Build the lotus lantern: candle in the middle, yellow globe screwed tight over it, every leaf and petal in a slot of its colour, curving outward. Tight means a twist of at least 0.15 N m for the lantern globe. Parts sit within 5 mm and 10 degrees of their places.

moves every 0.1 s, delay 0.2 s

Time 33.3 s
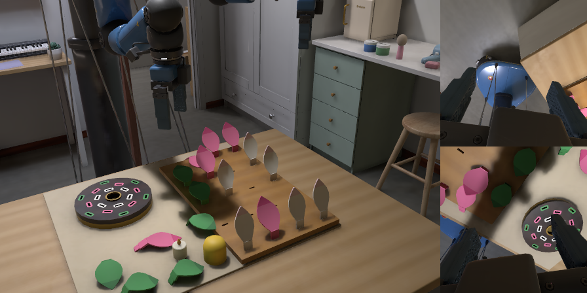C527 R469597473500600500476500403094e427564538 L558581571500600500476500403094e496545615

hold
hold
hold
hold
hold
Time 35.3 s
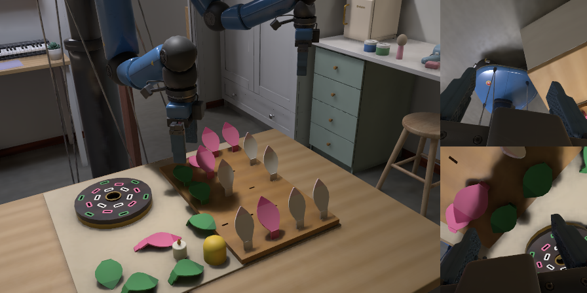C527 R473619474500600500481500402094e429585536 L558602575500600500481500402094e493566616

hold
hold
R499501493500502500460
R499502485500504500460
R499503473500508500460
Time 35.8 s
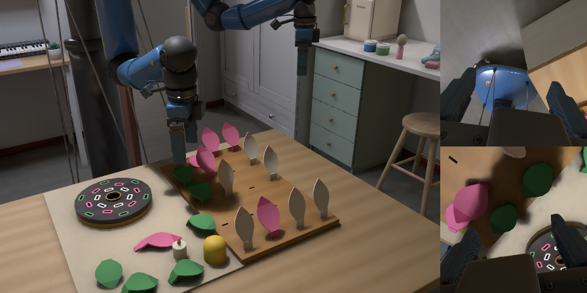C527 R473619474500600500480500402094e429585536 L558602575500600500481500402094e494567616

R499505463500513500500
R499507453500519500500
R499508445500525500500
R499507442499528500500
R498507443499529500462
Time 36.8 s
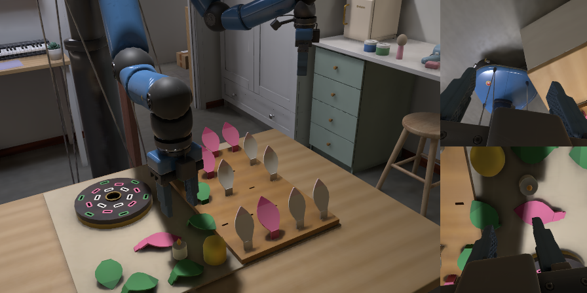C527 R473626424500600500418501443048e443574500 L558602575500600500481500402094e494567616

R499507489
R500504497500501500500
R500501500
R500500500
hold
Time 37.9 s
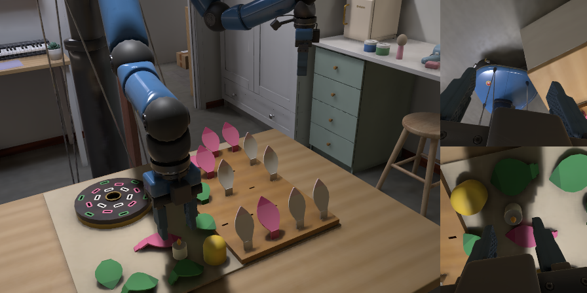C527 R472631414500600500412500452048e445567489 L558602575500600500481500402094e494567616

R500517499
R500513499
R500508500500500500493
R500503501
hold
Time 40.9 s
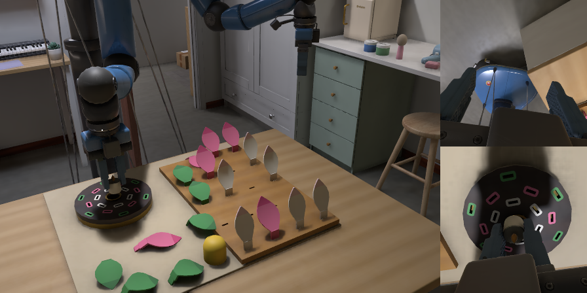C527 R432629458500600499413500451027e426585536 L558602575500600500481500402094e494567616

hold
hold
hold
hold
hold
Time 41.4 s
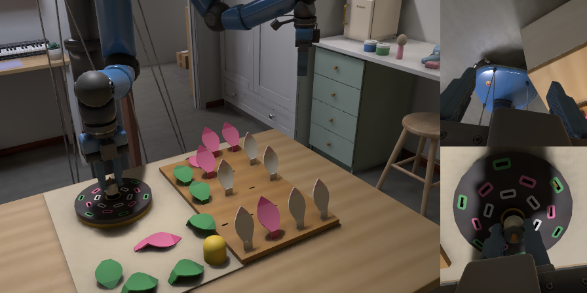C527 R430632459500600500413500451027e426585539 L558602575500600500481500402094e494567616

R501501499
R502503498
R502504498499500499500
R500505500
R499505501
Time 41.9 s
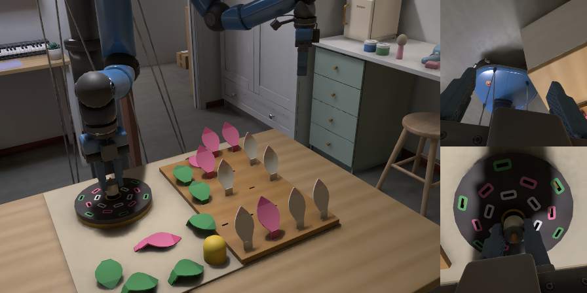C527 R430632459500600500413500451027e426585538 L558602575500600500481500402094e494567616

R500505500
R500506500
R500506500
R500505500
R500506500
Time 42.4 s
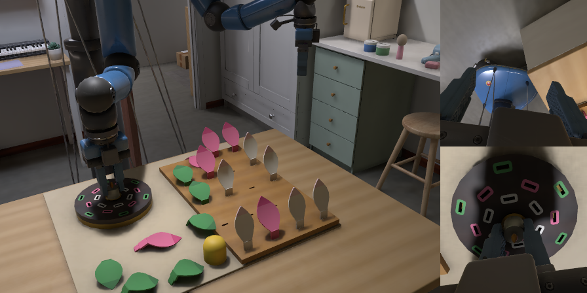C527 R430635459501600499413500451027e426585539 L558602575500600500481500402094e494567616

R500507500
R500507500
hold
hold
R500500500
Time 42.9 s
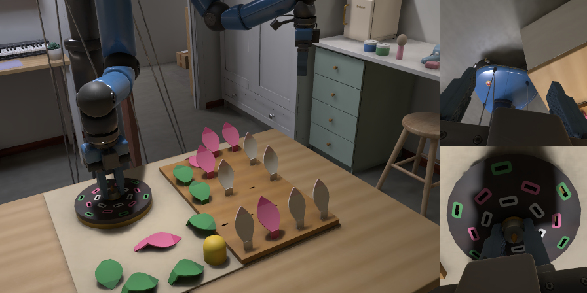C527 R430638459501600499413500451027e426585539 L558602575500600500481500402094e494567616

hold
hold
hold
R500500500500500500513
hold
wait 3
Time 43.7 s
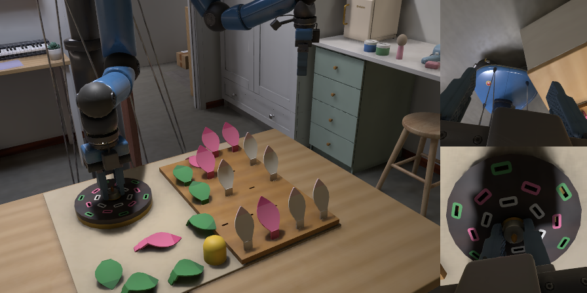C527 R430638459501600499413500451027e426585539 L558602575500600500481500402094e494567616

R500495500
R500489500500500500525
R505485496500497500500
R513483489500492500500
R523486479500483500500
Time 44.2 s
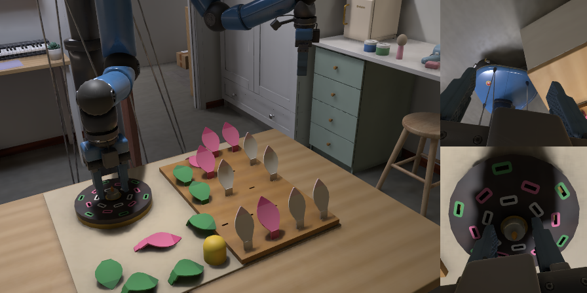C527 R430635459501600499413500451054e426585539 L558602575500600500481500402094e494567616

R532493471501472501500
R535497467501465501500
R535498467500462500500
R533498469500460500500
R532498471500459500500
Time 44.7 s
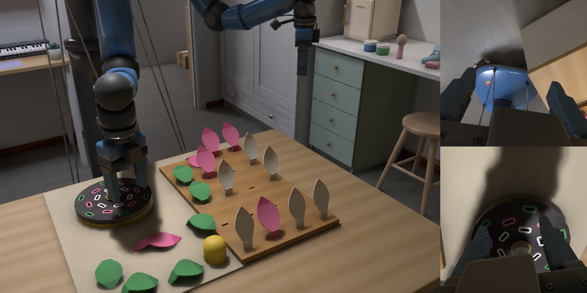C527 R444630447500600500439500421065e429584525 L558602575500600500481500402094e494567616

R531498471500459500500
R531497470500459500500
R531497470500459499500
R531498470500459499500
R533498470500460499500
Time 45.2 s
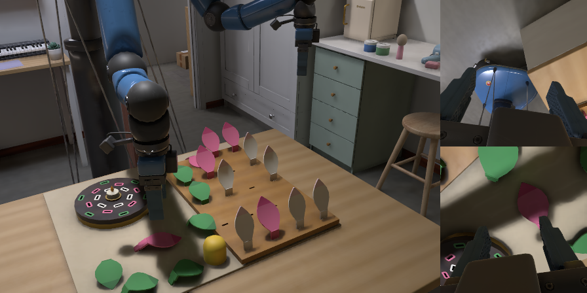C527 R463629431499600500513500401065e438578506 L558602575500600500481500402094e494567616

R536498470499462500500
R536498474499467500500
R535498480500474499500
R526501488500483499500
R514505495499492500500
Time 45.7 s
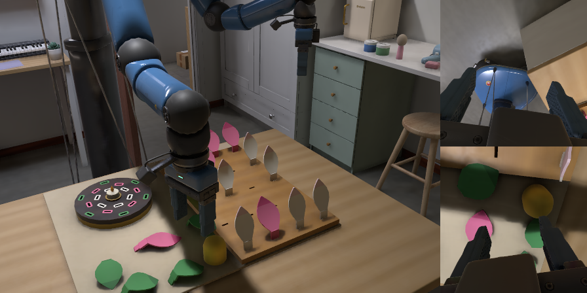C527 R482628415499600500575501434065e450565488 L558602575500600500481500402094e494567616

R505506499499497500500
hold
R500500500
hold
hold
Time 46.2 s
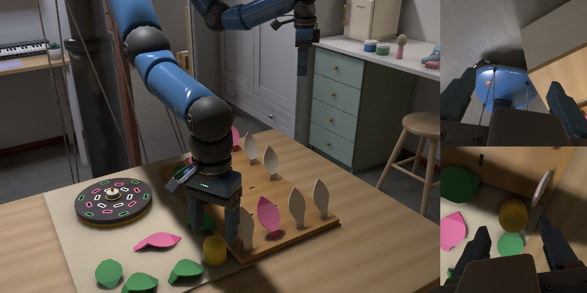C527 R490630412499600500586500448065e455559483 L558602575500600500481500402094e494567616

R500501500
R500504500
R499509500
R499515501500500499500
R499518501
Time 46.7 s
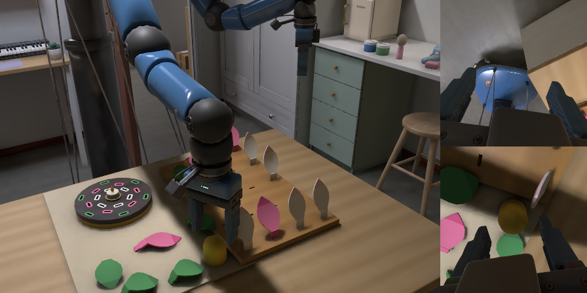C527 R490631412500600500585500448065e455559483 L558602575500600500481500402094e494567616

R500518500
R500514499
R500509500500500500493
R500505501
R500501500
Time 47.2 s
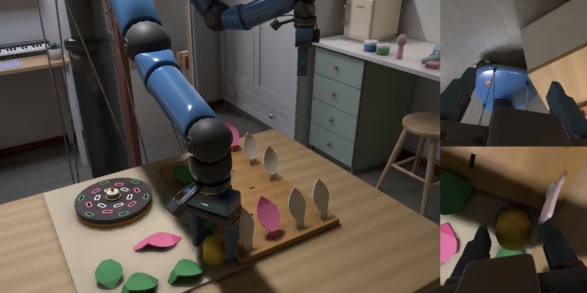C527 R490640412500600500585500448065e456556480 L558602575500600500481500402094e494567616

R500499500500500500493
R499500500500500500493
R500500500500500500493
R500500500500500500493
R500499500500500500493
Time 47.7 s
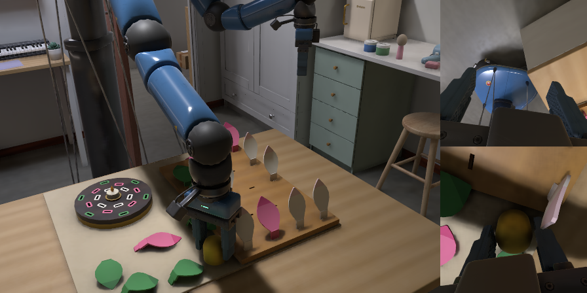C527 R490641412500600500585500448047e456555479 L558602575500600500481500402094e494567616

R500500501500500500493
hold
R500499500500500500493
R500496500500500500504
R500491500
R494487503
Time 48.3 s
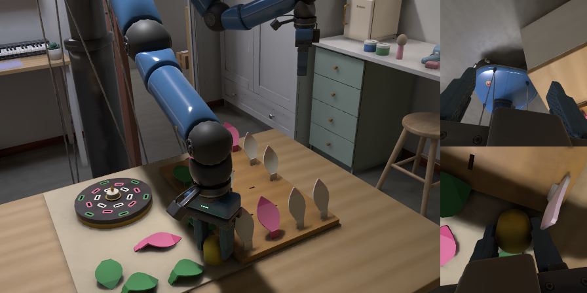C527 R490641412500600500585500448044e456555479 L558602575500600500481500402094e494567616

R485486507
R474488514
R463488522
R457488529
R455488533
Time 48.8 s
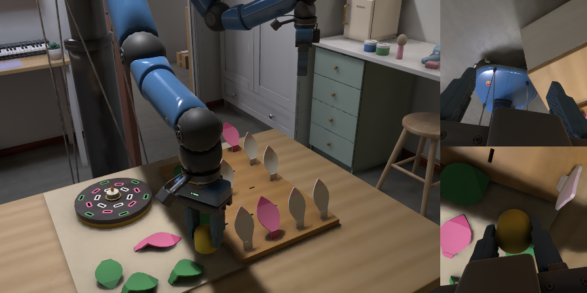C527 R484635415500600500585500448044e450564487 L558602575500600500481500402094e494567616

R455488536
R454488538
R454488540
R455489541
R456490542
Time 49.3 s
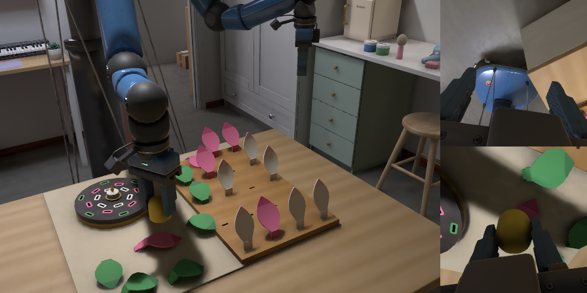C527 R459628432501600499585499448044e436579509 L558602575500600500481500402094e494567616

R456492544
R461499540
R469508532
R481515520
R492517508
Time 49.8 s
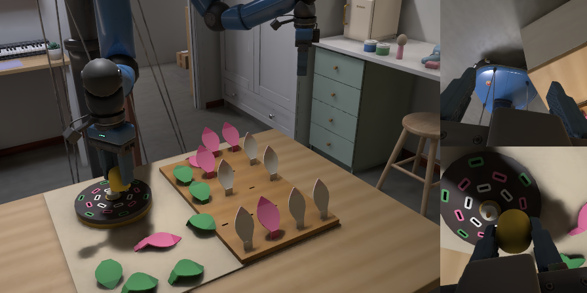C527 R435624454501600499585499448044e427585532 L558602575500600500481500402094e494567616

R498513501
R500506499
hold
hold
hold
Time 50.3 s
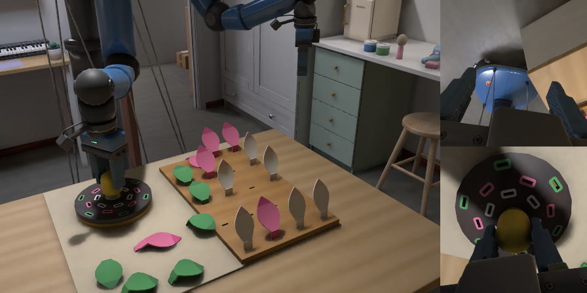C527 R430630459500600500585500448044e426585538 L558602575500600500481500402094e494567616

hold
R500500500
R500502500
R500504501
R500505501
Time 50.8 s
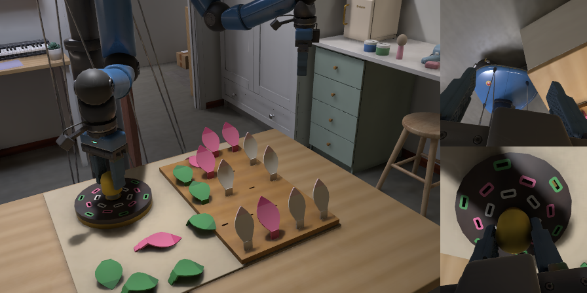C527 R430630459500600500585500448044e426585538 L558602575500600500481500402094e494567616

R500505500
R500505500
R500505500
R500505500
hold
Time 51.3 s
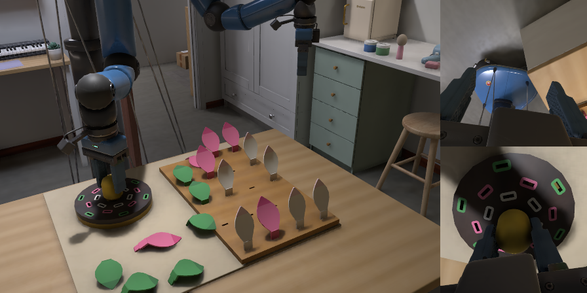C527 R430633459500600500585500448044e426585538 L558602575500600500481500402094e494567616

R500500500
hold
hold
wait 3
R500500500500523500500
R500500500500547500500
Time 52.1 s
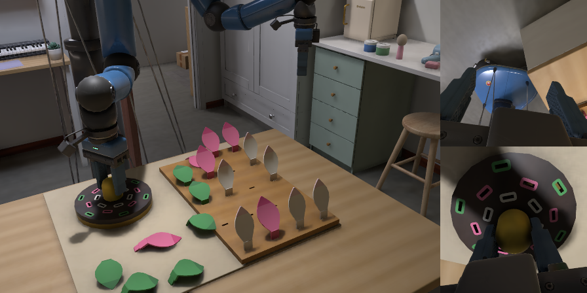C527 R430634459500600500585500448044e426585539 L558602575500600500481500402094e494567616

R500500500500554500500
R500500500500555500500
R500500500500555500500
R500500500500555500500
R500500500500555500500
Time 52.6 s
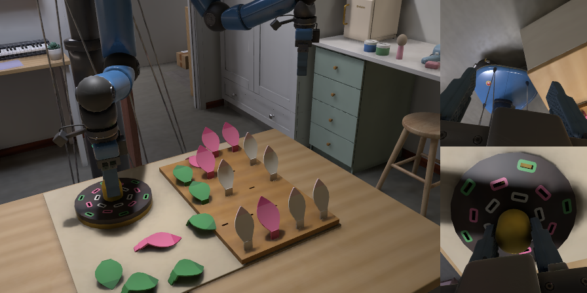C527 R430634459500600500526500403044e426585539 L558602575500600500481500402094e494567616

R500500500500556500500
R500500500500556500500
R500500500500555500500
R500500500500555500500
R500500500500555500500
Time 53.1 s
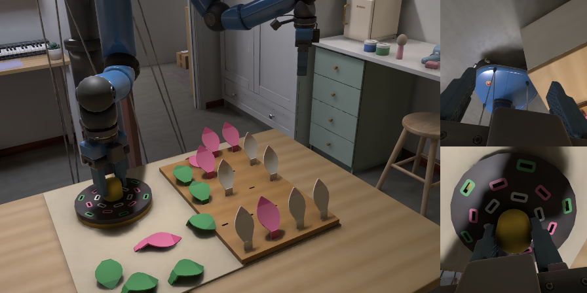C527 R430634459500600500428500430044e426585539 L558602575500600500481500402094e494567616

R500500500500555500500
R500500500500556500500
R500500500499556500500
R500500500499555500500
R500499500500555500500
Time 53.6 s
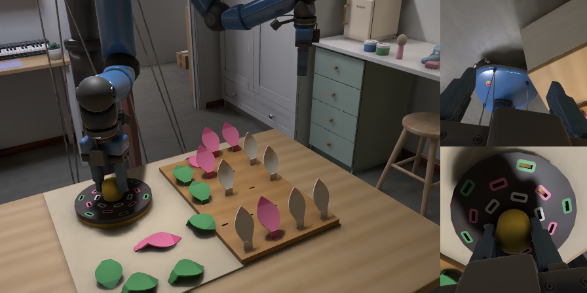C527 R430634459500600500404500527044e426585539 L558602575500600500481500402094e494567616

R500499500500555500500
R500499500500555500500
R500499500500555500500
R500499500500556500500
R500499500500556500500
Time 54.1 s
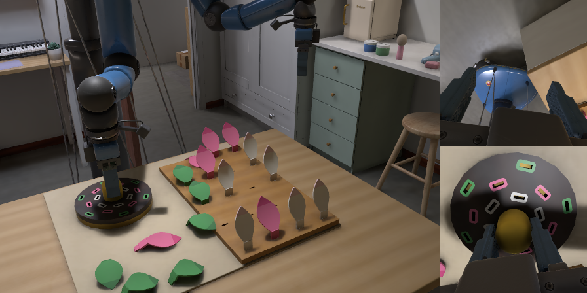C527 R430634459499600500476500597044e426585539 L558602575500600500481500402094e494567616

R500499500500555500500
R500499500500555500500
R500499500500556500500
R500499500500552500510
R500499500500532500500
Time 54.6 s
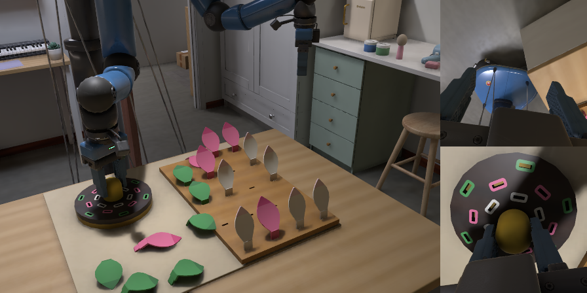C527 R430635459500600500572500569044e426585538 L558602575500600500481500402094e494567616

R500499500500511500500
R500499501500502500500
R500500501500496500500
R500500500500477500500
R500500500500456500500
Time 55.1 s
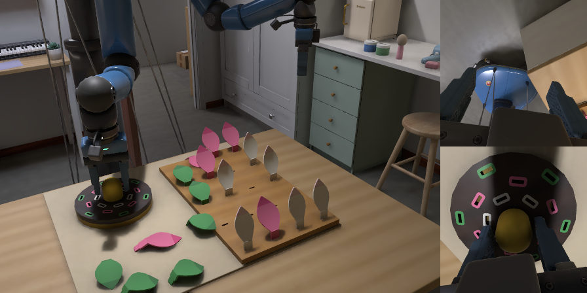C527 R430634459500600500597500525054e426585538 L558602575500600500481500402094e494567616

R500500500500447500500
R500500500500445500500
R500500500500445500500
R500500500500445500500
R499500500500445500500
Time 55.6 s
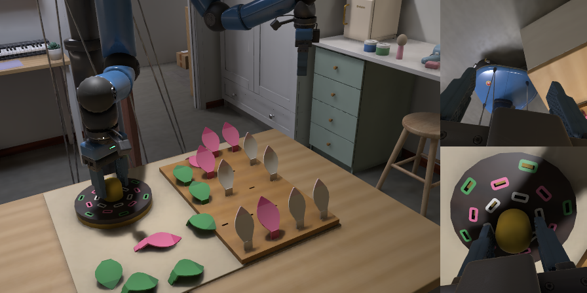C527 R430634459499600500552500585054e426585538 L558602575500600500481500402094e494567616

R499499500500445500500
R500499500500446500500
R500500501500446500500
R500500500500445500500
R500500500500445500500
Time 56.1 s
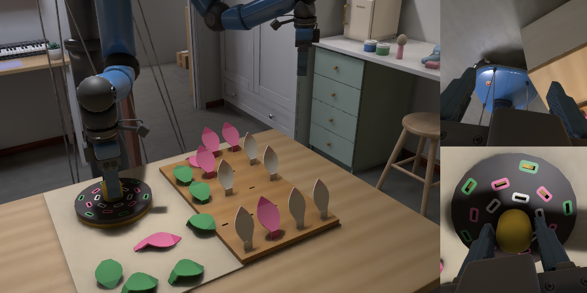C527 R430634459500600499453500588054e426585539 L558602575500600500481500402094e494567616

R500500500500445500500
R500500500500445500500
R500499500500445500500
R500499500500445500500
R500500500500446500500
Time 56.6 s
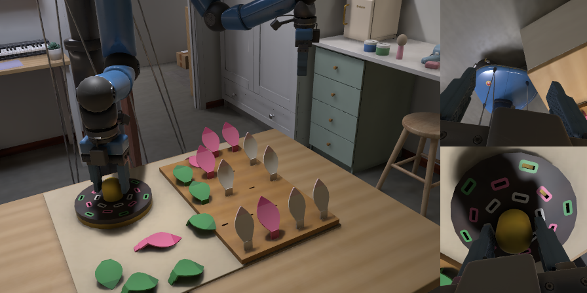C527 R430635459500600499400500503054e426585539 L558602575500600500481500402094e494567616

R500500500500446500500
R500500500500445500500
R500500500500445501500
R500500501500445501500
R500499501500445500500
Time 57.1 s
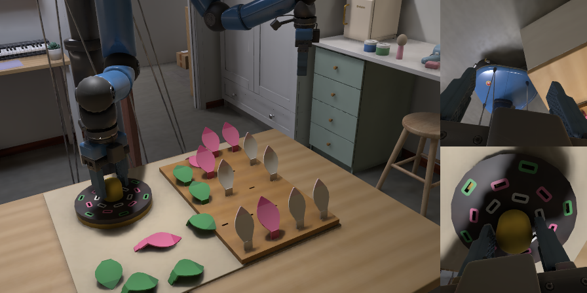C527 R430634459501600500447500415054e426585539 L558602575500600500481500402094e494567616

R500499500500445500500
R499500500500445500500
R500500500500446500500
R500500500500446500500
R500499500500445500500
